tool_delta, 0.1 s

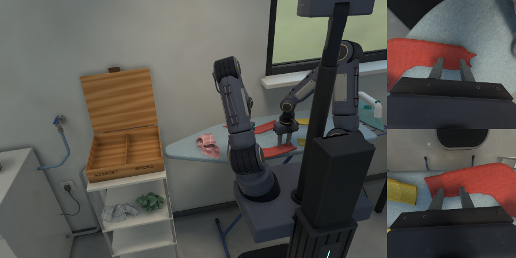R 400 832 1144, 0 100 0, -97 0 -24, 36. L 197 832 1176, 0 100 0, -84 0 55, 36. Base. Camera 1745, -4 53 85, 100 7 0

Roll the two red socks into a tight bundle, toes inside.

R500500503 L500500503 B500500500
